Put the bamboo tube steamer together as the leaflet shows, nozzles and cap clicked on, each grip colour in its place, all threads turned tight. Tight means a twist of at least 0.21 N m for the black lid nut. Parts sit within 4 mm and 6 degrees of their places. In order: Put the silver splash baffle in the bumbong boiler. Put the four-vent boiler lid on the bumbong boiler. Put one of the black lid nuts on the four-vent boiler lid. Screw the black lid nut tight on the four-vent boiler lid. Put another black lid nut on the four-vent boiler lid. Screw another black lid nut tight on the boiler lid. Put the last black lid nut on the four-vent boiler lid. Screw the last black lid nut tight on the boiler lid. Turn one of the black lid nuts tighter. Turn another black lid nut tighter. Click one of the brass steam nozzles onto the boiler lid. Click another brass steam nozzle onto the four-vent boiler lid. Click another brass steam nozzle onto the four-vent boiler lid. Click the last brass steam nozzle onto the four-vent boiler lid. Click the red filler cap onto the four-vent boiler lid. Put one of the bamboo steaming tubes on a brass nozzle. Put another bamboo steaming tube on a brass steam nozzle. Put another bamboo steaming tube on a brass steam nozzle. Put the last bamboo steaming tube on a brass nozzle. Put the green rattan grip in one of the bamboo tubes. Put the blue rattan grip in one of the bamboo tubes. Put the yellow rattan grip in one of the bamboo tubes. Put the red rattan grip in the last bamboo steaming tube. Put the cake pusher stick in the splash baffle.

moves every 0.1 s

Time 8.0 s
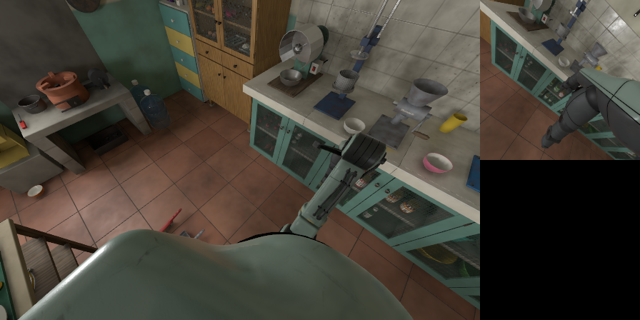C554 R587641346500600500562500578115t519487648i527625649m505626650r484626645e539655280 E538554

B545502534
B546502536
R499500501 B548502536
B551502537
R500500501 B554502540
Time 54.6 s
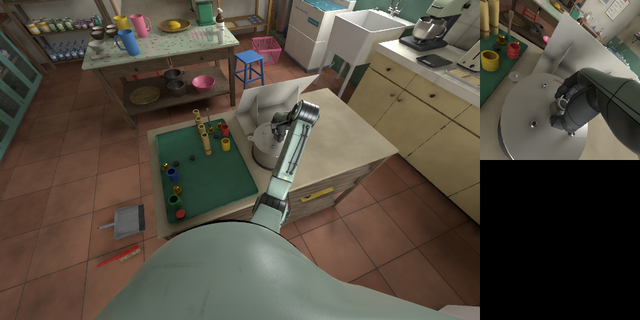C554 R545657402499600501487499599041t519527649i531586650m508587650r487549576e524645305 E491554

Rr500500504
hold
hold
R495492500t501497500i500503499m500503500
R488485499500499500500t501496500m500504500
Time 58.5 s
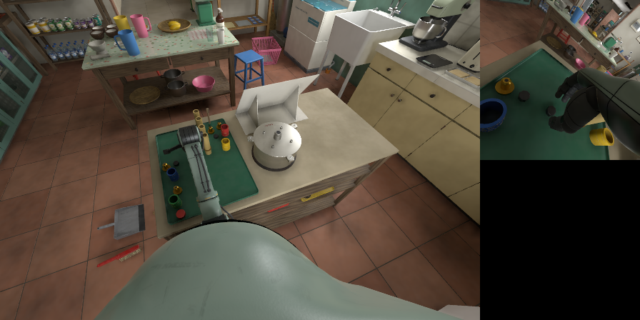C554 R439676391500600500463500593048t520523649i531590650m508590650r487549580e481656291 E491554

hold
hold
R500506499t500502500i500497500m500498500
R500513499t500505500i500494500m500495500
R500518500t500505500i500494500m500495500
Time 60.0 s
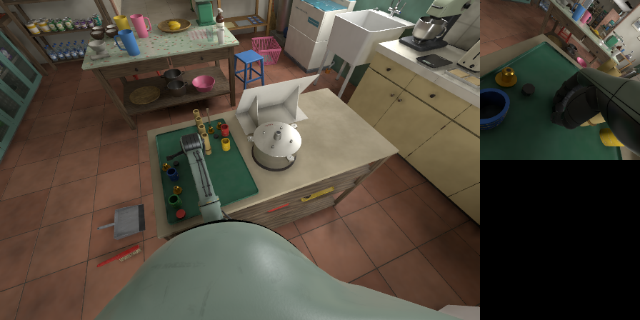C554 R439686391500600500463500593022t519532649i531572651m508573651r487549580e482657288 E491554

Rt502524493i498488496m500492496r500500496
R500499500t502525493i498488496
R500491500i498487496m499491496r500500496
R500480500r500500497
R501466500r500500497
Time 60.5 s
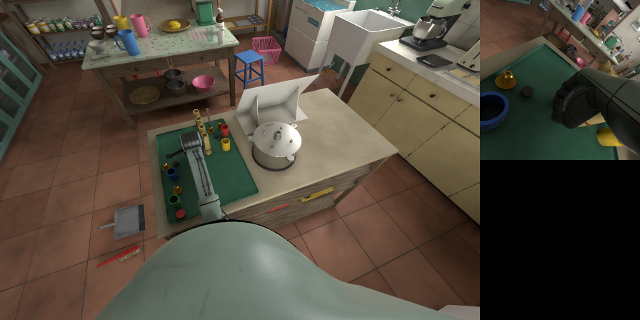C554 R439682391500600500463500593017t519536649i532571651m507574650r487549574e482657289 E491554

R502457500t503522493m500490495r500501497
R506452501t504523492i497487495m500489495r500501497
R512451502t504526491i497486494m500488494r500501497
R522455504t504529490i497484494m500487494r500501497
R531461505499501499500t504530489m500486494
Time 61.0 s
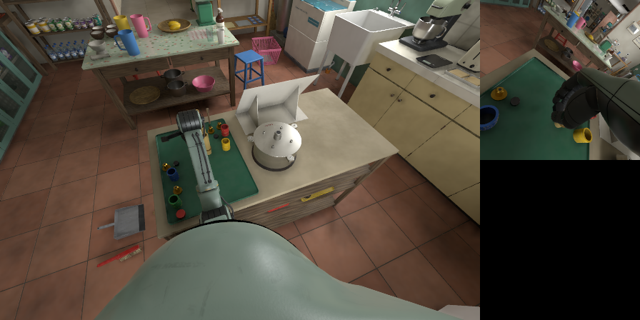C554 R444657392499600501463499593017t519536648i532570650m508573649r486550570e481651299 E491554

R539469506i496484494r500501498
R545476507499501500500r500501499
R549484508
R550490508500501500500
R550495508t504527490i497485494m499487494r500501499
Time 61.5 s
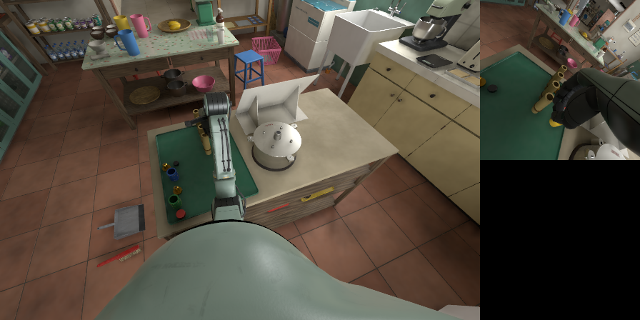C554 R469645395500600501465499594017t519536648i531571650m508573650r486551568e491648307 E491554

R550498508499501500500t505530489i497483493m499486493
R551499508
R551500508500502499500
R551501508m499486494
R549502507
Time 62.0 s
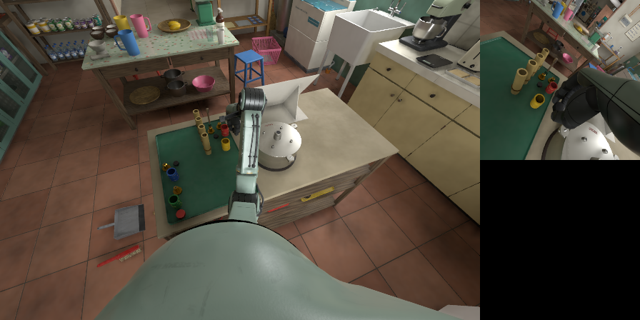C554 R497645400500600500467500594016t520536648i533570650m508573649r486552567e505645310 E491554

R546507507500501500500
R539513506
R524516503
R510516501
R502510500
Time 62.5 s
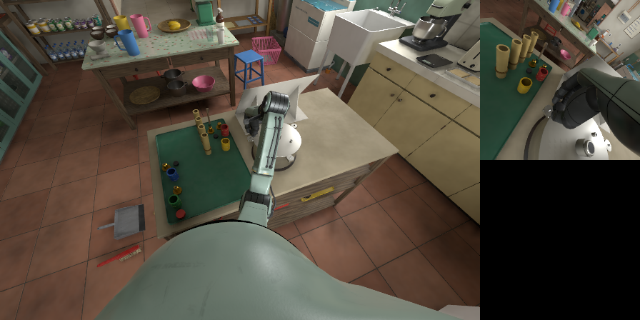C554 R514652402499600499467500594016t520537648i533569650m507573650r486552567e513645308 E491554

R500503500
hold
hold
hold
hold
hold
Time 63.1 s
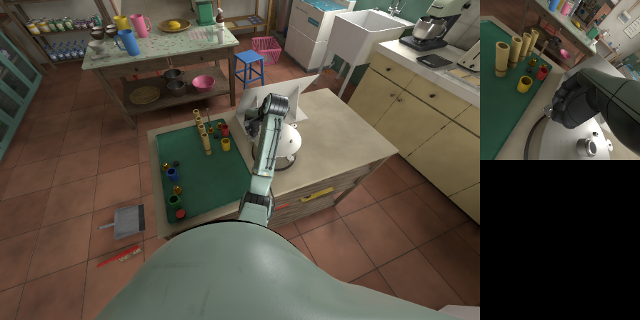C554 R514652402500600500467500595015t521537648i532569650m507573650r486552567e513646308 E491554

R498501500
R496503499501500500500
R495504499
R496504499t502524492i496488496m500487494
R498504500t501520494i496490497m501489495
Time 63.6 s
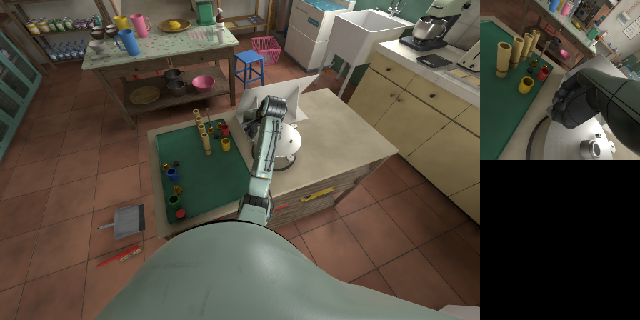C554 R513654402500600501467499595015t521537648i532568649m507573650r486552567e512647306 E491554

R499503500
R500503500
R500503500
R500503500
R500503500500502500500
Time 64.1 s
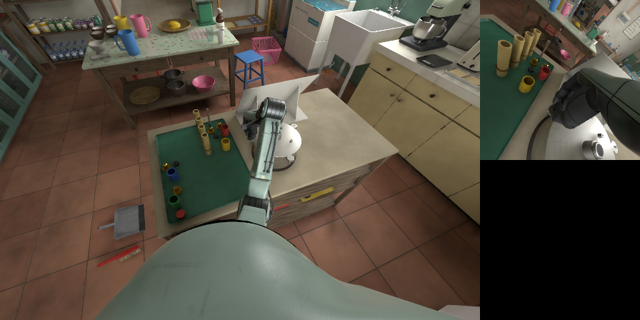C554 R512656402500600501467499595016t520536648i531569650m508574650r486552567e511647306 E491554

R500503500500508500500
R500502499500516499500t502523493
R500502499500526499500t502526491i497488495m499487494
R500502500499535500500t503528490i497486494m499486493
R501502500499539500500t503529489i497485494m499485493
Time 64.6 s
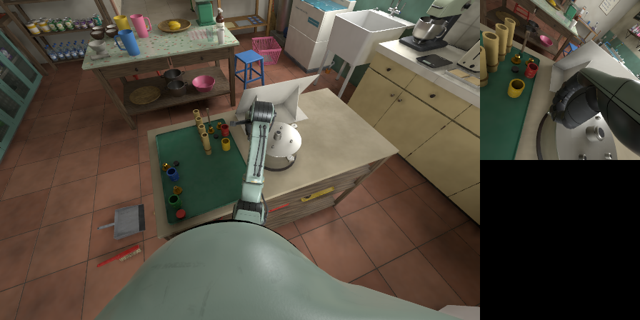C554 R512656402500600501505499600016t519537648i531569650m507574650r486552567e506650303 E491554

R501502499500538499500
R501502499500530499500t504529489
R501502499499521499500
R501502499499512499500
hold
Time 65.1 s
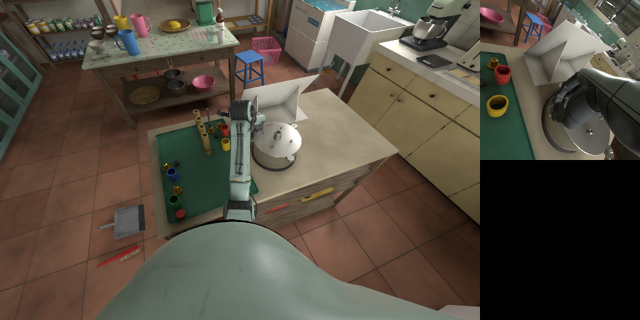C554 R512656402500600501551499586016t519537648i532569650m507574650r486552567e499650304 E491554

R500502499
hold
hold
R500500499
R500498499
R500497499
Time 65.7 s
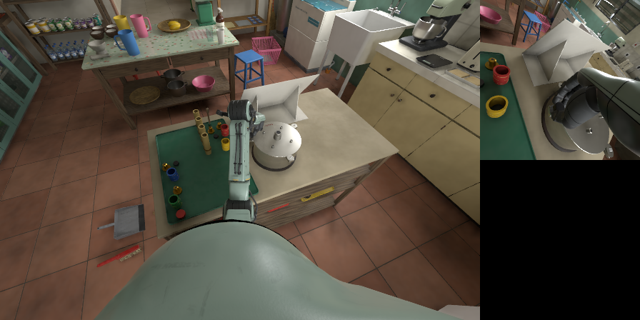C554 R512656402501600501552499586016t519537648i532569650m507574650r486552567e499650304 E491554

R500496499
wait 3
R500498499t502515496i498492497m501492497
R500499500t500499500i500499500m500499500
R500500500i500501500m500501500
hold
Rt500500499i499501500m500501500
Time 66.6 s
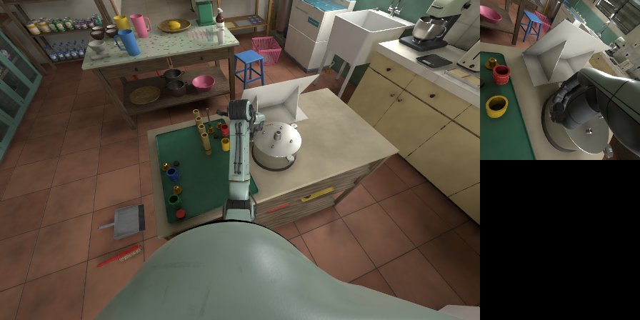C554 R512656403501600500552499586020t519535649i533571650m507576650r486552567e499649304 E491554

R500500500500499500500i500501500
R500499499500493500500t500496500i500505500m500505500r500500501
R501498498500488500500t500492500i500513499m501509499r500498505
R501499499500486500500t500494501i498512499r500496508
R501501500500485501500t500498501i499506500m501503500r500497508
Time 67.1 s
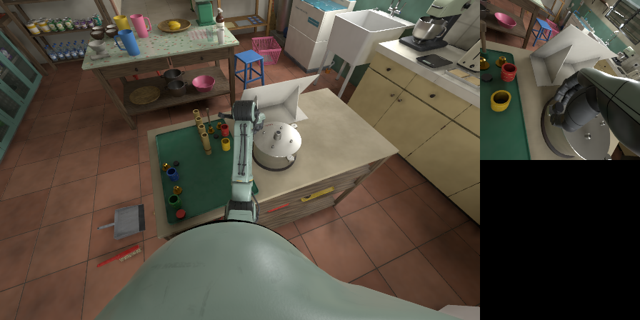C554 R512656402501600500538499592036t519528648i532582650m507584650r487550572e501650304 E491554

R501502500500485501500m501499500r500499507
R502502499500486500500r500500505
R512501497500491500500
R522500497
R519500504500500501500
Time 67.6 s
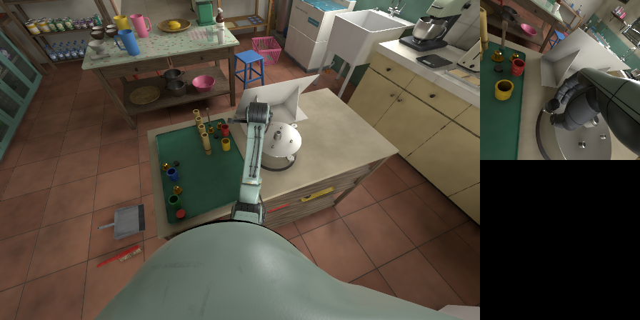C554 R518656401501600500519500598035t519529649i531583650m508583650r487548579e506651302 E491554

R507500512
R489500512
R476500508
R470499505
R468500503t507504500
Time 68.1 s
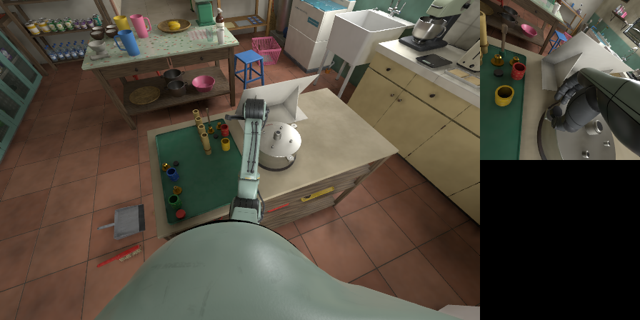C554 R511656406500600500519500598041t514523649i531583650m508583650r487548579e503649306 E491554

R476501491t508509499
R487501476t503504499
R504499478t500501500
R518499489t499499500
R525501495i499500500
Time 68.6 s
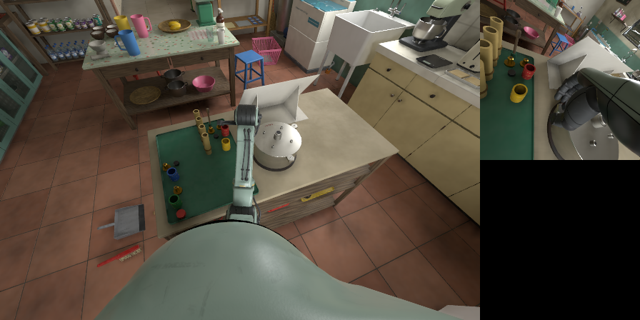C554 R508656399500600501518499598037t520530649i531583650m510590651r487548579e502652301 E491554

R528502495m498491498
R527501492m498488498
R524500494i499495499m498490498
R516501510i498489498m499499500
R506500525i499490498m500502500
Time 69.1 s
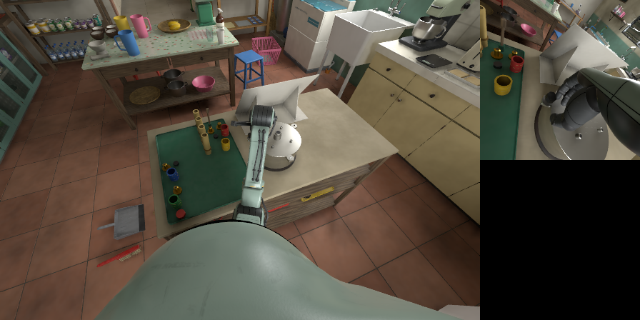C554 R519656400500600501519499598032t520530649i531583650m507579649r486548579e507651302 E491554

R489501523i500498500
R475500513i500501500m501502500
R469499506i500503501
R468499503
R476500491t507508499
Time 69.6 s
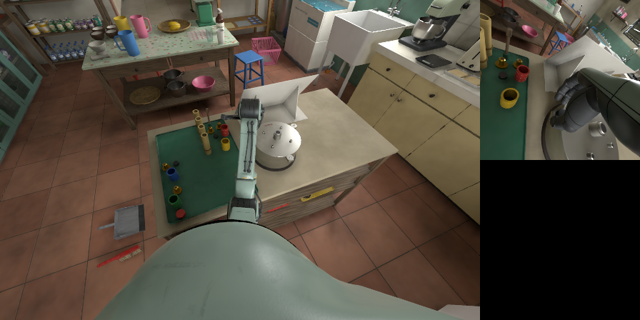C554 R508656407500600500519500598036t518527649i530583650m508583649r486548579e502649306 E491554

R488502476t502503500
R504500478t500501500
R517499489t499500500
R525500495
R529501495m498492499
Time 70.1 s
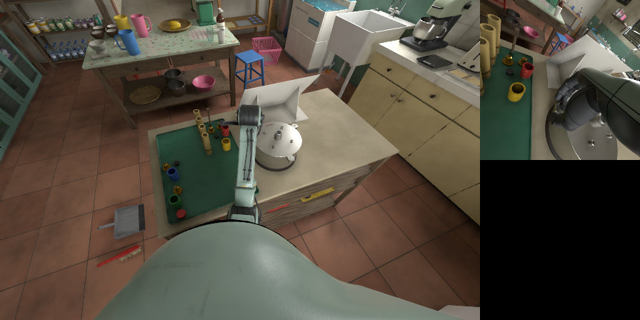C554 R510656399500600501518499598038t520530648i530583650m510592651r486548579e504652300 E491554

R528501492m497488498
R525501494i499495499m498490498
R516501510i499489498m500498499
R505500526i499491498m501502500
R489500523i500498500
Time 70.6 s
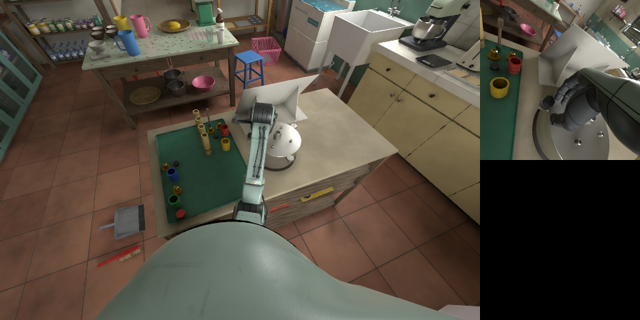C554 R519657403500600500519500598032t520530648i531581649m508581649r486548579e507650304 E491554

R475500512i500501500
R470499506
R468499503t507503500i500502500
R475500491t508508500
R488502477t503503500
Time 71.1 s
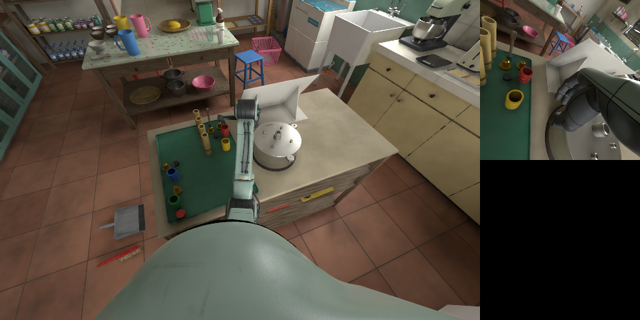C554 R506657404500600500519500598034t520529648i531583650m508582649r486548579e501650304 E491554

R505500479t500501500
R518499488
R525501494t499499500
R528502495m498492498
R527501493m498488497
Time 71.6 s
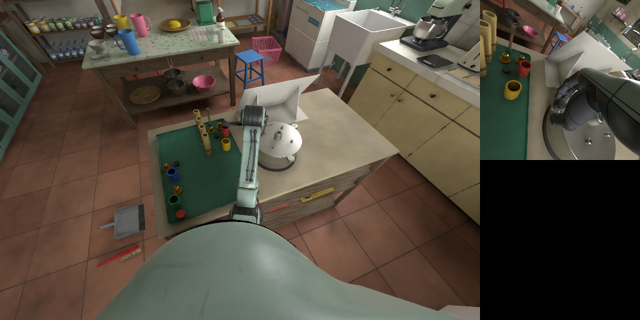C554 R513657398500600501518499598039t520530649i532587650m509589651r486548579e504652299 E491554

R525500492i499495500m499490498
R515501494i498489499m499498500
Ri499490499m500502501
Ri499493499
hold
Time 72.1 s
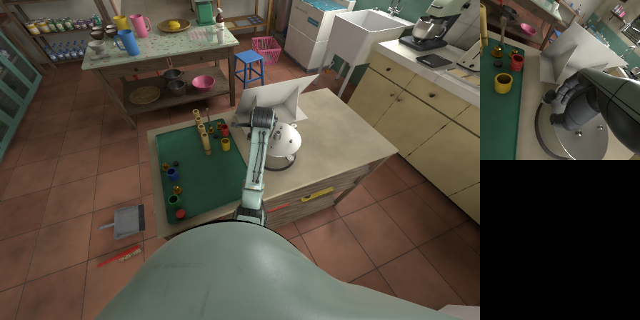C554 R519657396500600500519500598034t520530649i530582650m508582650r486548579e507653299 E491554

R499500503
R500499515
R500499527i501499499
R489500523i501502500
R477501512i501504501
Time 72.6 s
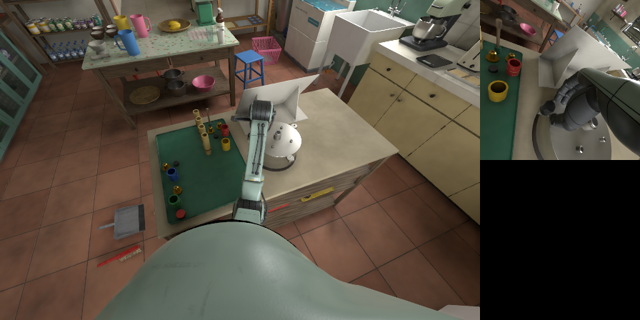C554 R517657405500600500519500598033t519529649i531579649m508582650r486548579e506649304 E491554

R470500506
R468500503t506504500
R476500491t507508500i500501500
R488501477t502503500
R505500479t500501500
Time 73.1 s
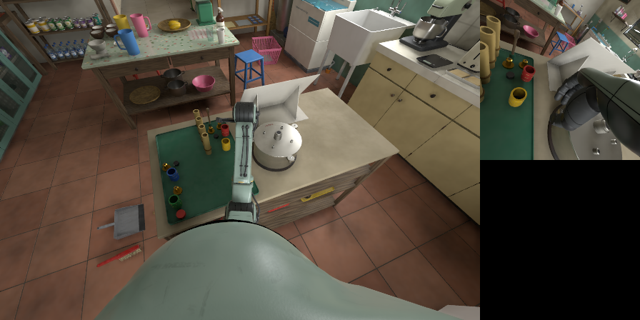C554 R505657401500600500519500598033t521530649i531582650m508582650r486548579e501651301 E491554

R518499488
R525501494t499499500
R528502495m498491498
R526501493m498488497
R524500495m499490497
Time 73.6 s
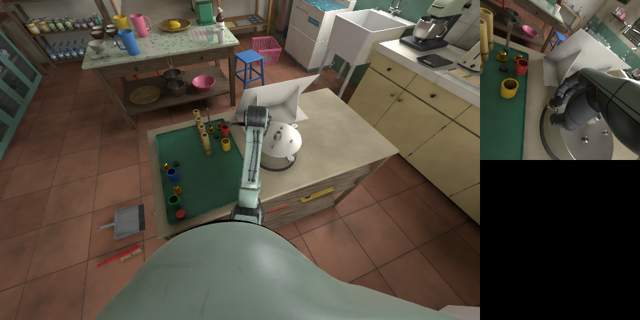C554 R515657398500600501519499598038t520530649i533591651m508583650r486548579e505652299 E491554

R517501510i497490498m500498499
R506501525i498490498m500502501
R489500522i499497500
R475500512i500501501
R470499506
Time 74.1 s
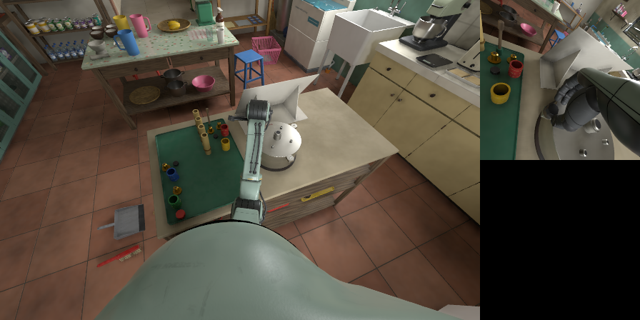C554 R515657405500600500519500598037t514526649i530581650m508582650r486548579e505649305 E491554

R468499504t506504500
R476500491t506508500i501501500
R488502477t502503500
R505500478t500501500
R518499488t499499500
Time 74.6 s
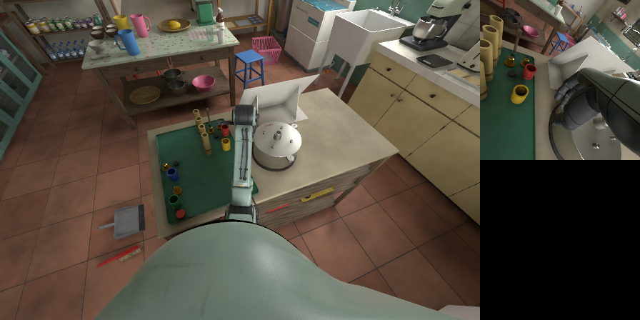C554 R506657399500600501519499598034t520530649i531583650m508585651r486548579e501652300 E491554

R525501495
R528502495m498491498
R527501492m499488497
R525500493m500491497
R516501503i497489498m500499499
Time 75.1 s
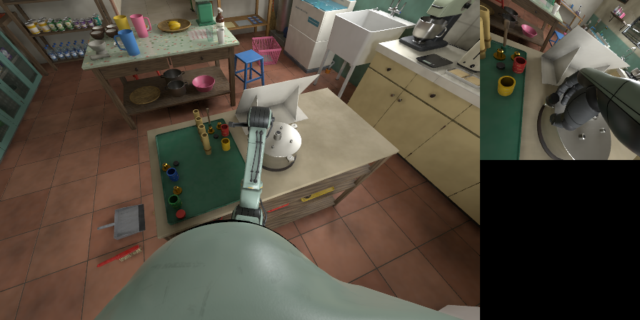C554 R518657397500600501519499598037t520530649i532590651m508580649r486548579e506653299 E491554

R506501512i498489498m500502501
R500501511i499497499
Ri500501501
R500499500i500502501m500501500
hold
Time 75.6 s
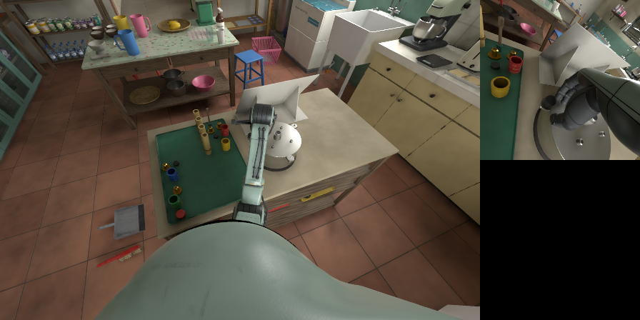C554 R519657401500600500519500598034t519529649i530582650m508582650r486548579e507651302 E491554

Ri500501500
hold
hold
hold
R498490499500499500500t500499500m500501500
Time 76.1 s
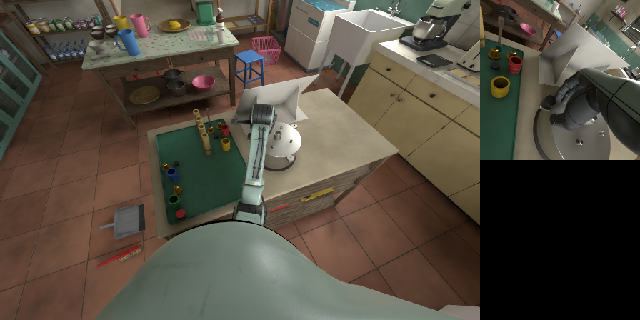C554 R519657401500600500519500598034t519529649i530583650m508583650r486548579e507651302 E491554

R493481498500498500500t500496500i500504500m500504500
R479478496500494500500t500493500i500507500m500507500
R465480494500490500500
R456486492501488500500
R451493491501487500500
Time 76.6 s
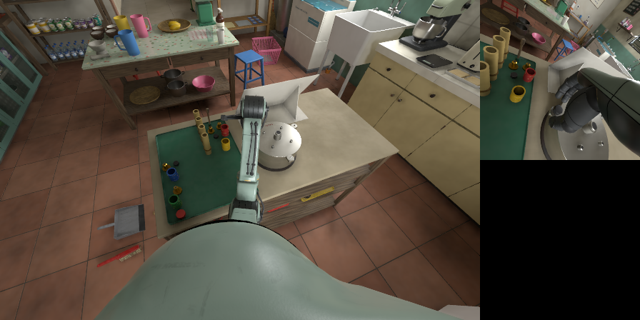C554 R505647398500600502506498600048t519523649i530590650m508590650r486548579e503649304 E491554

R449498490500487500500
R449501490500487500500
R450502490501487501500
R450502490501487501500
R450502491501487501500
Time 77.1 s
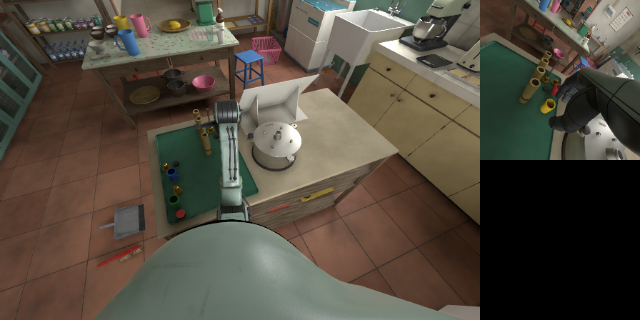C554 R477647393500600503481497598048t519523649i530590650m508590650r486548579e493652301 E491554

R449502491501487501500
R450503490500488501500
R450505490500488501500
R450507490501487501500
R451509490501487501500
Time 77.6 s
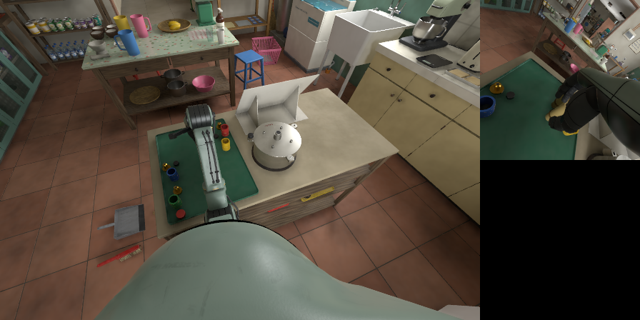C554 R449650387499600504458495590048t519523649i530590650m508590650r486548579e484652299 E491554

R452513491501487501500
R454518492501487502500
R458526492501488502500
R464532493501489501500
R473537495501493501500
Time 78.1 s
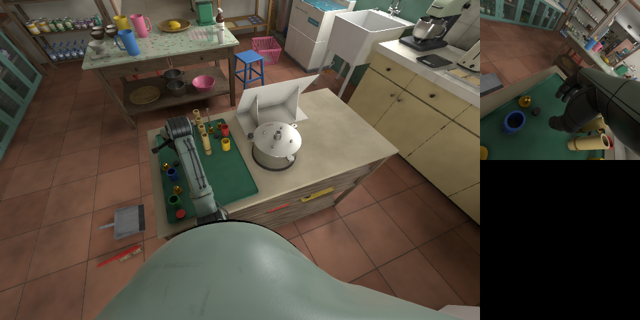C554 R425662383497600505438494578048t519523649i530590650m508590650r486548579e477654294 E491554

R483539497
R493532499
R499522500500500501500
R501510500
hold
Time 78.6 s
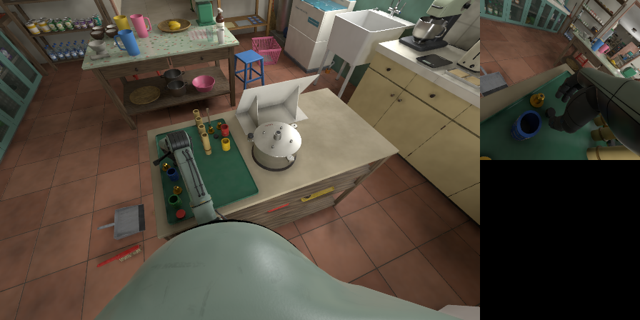C554 R420676382496600505436493576048t519523649i530590650m508590650r486548579e478657288 E491554

hold
hold
hold
R501507500t500506500i500495500m500496500
R501514500t500508500i500494500m500495500
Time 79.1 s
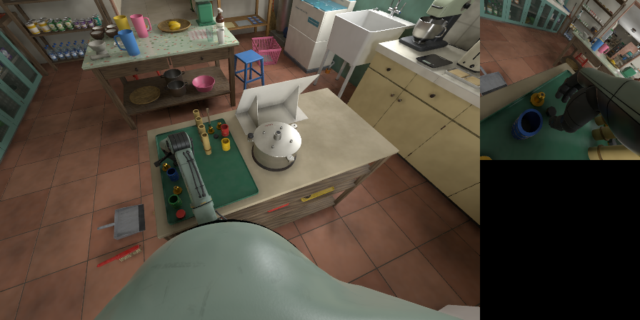C554 R420678382496600505436493576043t519525649i530587650m508588650r486548579e479657288 E491554

R501518500i500494500m500495500
R500518500t500506500i500494500m500495500
R500515499t500505500i500494500m500495500
R500510499t500505500i500493500m500495500
R500506500t500505500i500493500m500495500
